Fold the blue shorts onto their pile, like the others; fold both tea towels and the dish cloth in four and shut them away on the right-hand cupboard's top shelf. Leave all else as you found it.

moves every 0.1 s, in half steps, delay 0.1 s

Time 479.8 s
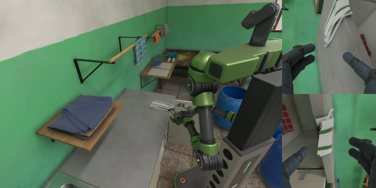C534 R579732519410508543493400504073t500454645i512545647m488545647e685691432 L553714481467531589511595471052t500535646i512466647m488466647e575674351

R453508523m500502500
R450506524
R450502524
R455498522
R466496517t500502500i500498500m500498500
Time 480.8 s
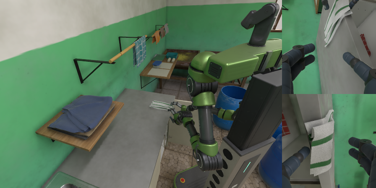C534 R567732525409508541493400504072t500455645i512544646m488545647e675692443 L553714482467531589511595471052t500535646i512466647m488466647e575674351

R513484494t500505500i500495500m500495500
R508486497t500505500i500495500m500495500
R505486498i500495500m500491500
R503488499t500505500i500495500m500495500
R503490499t500505500i500495500m500495500
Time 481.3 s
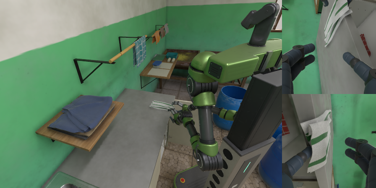C534 R569729524409508541493400504055t500464646i512537647m488536647e677692441 L553714482467531589511595471052t500535646i512466647m488466647e575674351

Ri500495500m500496500
Rt500506499m500495499
Rt500501500m500498500
Rm500499500
hold
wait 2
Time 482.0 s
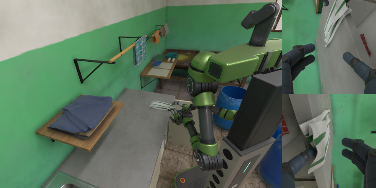C534 R569729524409508541493400504046t500468645i512532647m488531647e677692441 L553714482467531589511595471052t500535646i512466647m488466647e575674351

hold
R500500500t500501500i500499500m500499500
R500504500t500506499i500495499m500495499
Rt500503500i500497500m500497500
R501506498t500505500i500495500m500495500
R501506498t500504500i500496500m500496500
R501506498t500505500i500495500m500495500
R503506499t500505500i500495500m500495500
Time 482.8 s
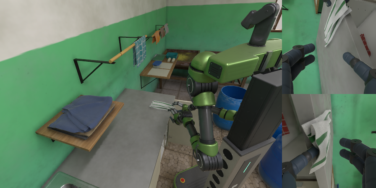C534 R569730524409508541493400504036t500473645i512527646m488526646e677692441 L553714482467531589511595471052t500535646i512466647m488466647e575674351

R503506499t500505500i500496500m500495500
R503506499t500504500i500496500m500495500
R503506499t500505500i500496500m500495500
R501506498t500504500i500496500m500495500
R500506500t500504500i500496500m500495500
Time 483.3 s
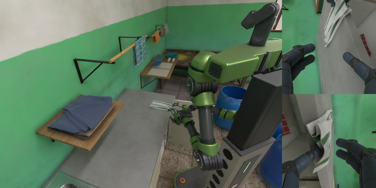C534 R569731524409508541493400504024t500480645i512521646m488520646e677692441 L553714482467531589511595471052t500535646i512466647m488466647e575674351

R500506500t500504500i500496500m500495500
R503504499t500505500i500496500m500495500
R503506499i500496500m500495500
R503506499t500505500i500496500m500495500
R503506499t500505500i500496500m500495500
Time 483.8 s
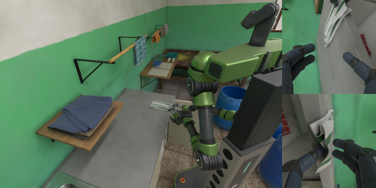C534 R569733524409508541493400504010t500487645i512515646m488512647e677692441 L553714482467531589511595471052t500535646i512466647m488466647e575674351

R501504498i500496500m500495500
R501504498t500505500i500496500m500495500
Rt500505500i500495500m500495500
Rt500505500i500495500m500495500
Rt500505500i500495500m500494500
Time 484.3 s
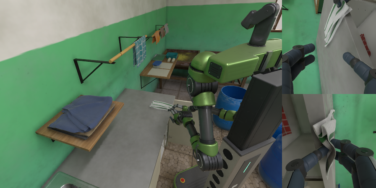C534 R569734524409508541493400504000t500493646i512510647m488506647e677692442 L553714482467531589511595471052t500535646i512466647m488466647e575674351

Rt500506499i500494500
Rt500502499i500494500
Ri500493499m500496498
Rt500509496i500493497m500491496
Rt500519491i500488493m500485492
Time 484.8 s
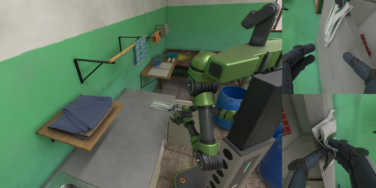C534 R569734524409508541493400504000t500492647i512506648m488505648e677692442 L553714481467531589511595471052t500535646i512466647m488466647e575674351

Rt500526485i500482490m500479489
Rt500527484i500481489m500477488
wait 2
R500490500
R499476502
R497464501
R496456500
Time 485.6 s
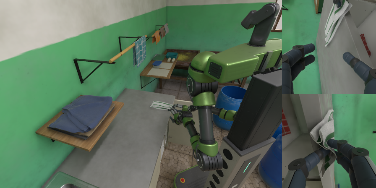C534 R569732524409508541493400504000t500494646i512506647m488505648e677692441 L553714482467531589511595471052t500535646i512466647m488466647e575674351

R496452500
R495448502
R495444502
R493442502
R493438502499500497500
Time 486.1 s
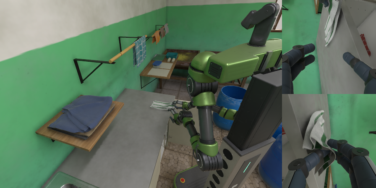C534 R568722525409508541493400504000t500494646i512506647m488505648e677692441 L553714481467531589511595471052t500535646i512466647m488466647e575674351

R492436503
R492434503499498497500
R495434502499498497500
R497430501
R500428500499500497500
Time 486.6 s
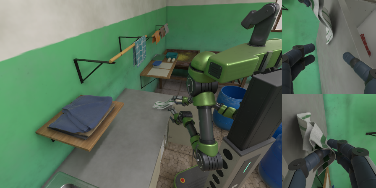C534 R566707525409511541490401505000t500494646i512506647m488505648e676692443 L553714482467531589511595471052t500535646i512466647m488466647e575674351

R503428497
R508428497499500497500
R512428496
R515428495
R517430494499500497500
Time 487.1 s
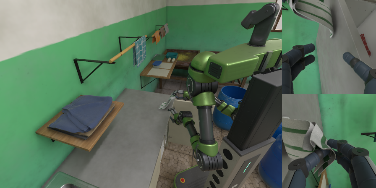C534 R567691525410513541488401506000t500494646i512506647m488505648e674692445 L553714482467531589511595471052t500535646i512466647m488466647e575674351

R517430494
R520432493
R523434491499500497500
R530446490
R535464486
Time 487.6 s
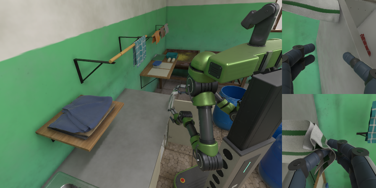C534 R571677524410515541487401506000t500494646i512506647m488505648e672692447 L553714482467531589511595471052t500535646i512466647m488466647e575674351

R537496486
R531524486
R523544491
R513552494498500499500
R505554498
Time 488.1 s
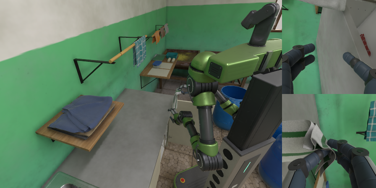C534 R578679521410515541486401507000t500494646i512506647m488505648e676692443 L553714481467531589511595471052t500535646i512466647m488466647e575674351

R500550500499500497500
R498548499
R498542499
R498532499
hold
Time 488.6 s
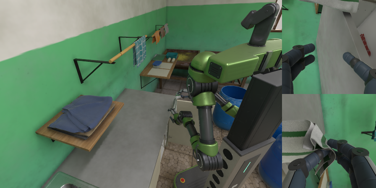C534 R578689521410517540485401507000t500494646i512506647m488505648e679692439 L553714482467531589511595471052t500535646i512466647m488466647e575674351

R501506498
hold
hold
hold
hold
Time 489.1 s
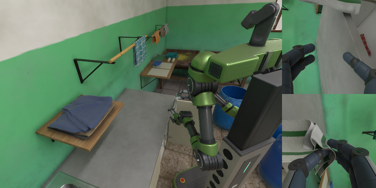C534 R578691521410517540485401507000t500494646i512506647m488505648e679692439 L553714482467531589511595471052t500535646i512466647m488466647e575674351

hold
R492504503
R483508506
R473512509499500497500
R468514511
R463516514
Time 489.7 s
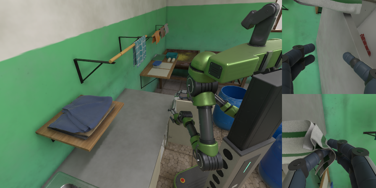C534 R574693522410517540484402508000t500494646i512506647m488505648e678692441 L553714481467531589511595471052t500535646i512466647m488466647e575674351

R458518514499500497500
R456520515
R453520516
R453522516499500497500
R452524518
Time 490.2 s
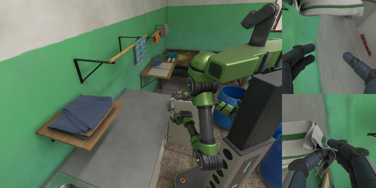C534 R565697526410519540483402508000t500494646i512506647m488505648e672692447 L553714482467531589511595471052t500535646i512466647m488466647e575674351

R451526518499500497500
R451526518
R451528516499500497500
R453528516
R454528515499500497500
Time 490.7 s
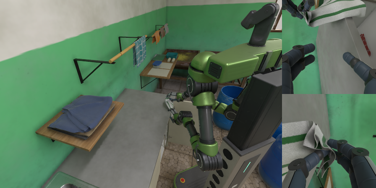C534 R553703530411521540481402509000t500494646i512506647m488505648e664691453 L553714482467531589511595471052t500535646i512466647m488466647e575674351

R458530516499500497500
R460530515
R461526513499500497500
R463526512
R468522511
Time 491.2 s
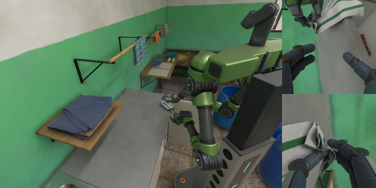C534 R545709533411522540480403510000t500494646i512506647m488505648e657689458 L553714482467531589511595471052t500535646i512466647m488466647e575674351

R473520509499500497500
R478516507
R485510505
hold
hold
